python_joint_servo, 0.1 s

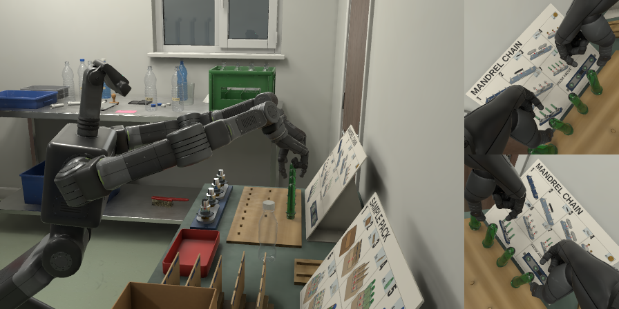R joints 123 18 -103 64 -93 67 -136, 686 -83 1009, 1 0 -100, 100 9 1, 25, tips 15 19 124, 15 75 125, 6 43 74, -10 40 66, -21 39 59. L joints 105 11 -62 42 75 -73 -6, 726 68 1008, 5 -3 -100, -82 57 -5, 25, tips 15 -19 125, 15 -74 125, 6 -44 74, -10 -41 66, -22 -39 59. Torso joints 178. Base. Camera 310 -1473 1475, 13 95 -27, 99 -13 1
right.servo_j([2.149, 0.317, -1.790, 1.123, -1.623, 1.163, -2.377])
right.gripper.move(0.025)
right.move_thumb(0.015, 0.019, 0.124)
right.move_index(0.015, 0.075, 0.125)
right.move_middle(0.006, 0.043, 0.074)
right.move_ring(-0.010, 0.040, 0.066)
right.move_little(-0.021, 0.039, 0.059)
left.servo_j([1.835, 0.188, -1.089, 0.740, 1.315, -1.271, -0.096])
left.gripper.move(0.025)
left.move_thumb(0.015, -0.019, 0.125)
left.move_index(0.015, -0.074, 0.125)
left.move_middle(0.006, -0.044, 0.074)
left.move_ring(-0.010, -0.041, 0.066)
left.move_little(-0.022, -0.039, 0.059)
torso.move(0.178)
base.move(0.000, 0.000, 0.000)

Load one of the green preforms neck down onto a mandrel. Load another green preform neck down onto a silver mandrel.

right.servo_j([2.115, 0.331, -1.810, 1.170, -1.661, 1.125, -2.329])
right.gripper.move(0.018)
right.move_thumb(0.015, 0.023, 0.124)
right.move_index(0.015, 0.070, 0.125)
left.servo_j([1.781, 0.214, -1.092, 0.796, 1.295, -1.240, -0.079])
left.gripper.move(0.017)
left.move_thumb(0.015, -0.025, 0.125)
left.move_index(0.015, -0.069, 0.125)
left.move_ring(-0.010, -0.041, 0.065)
left.move_little(-0.021, -0.039, 0.059)
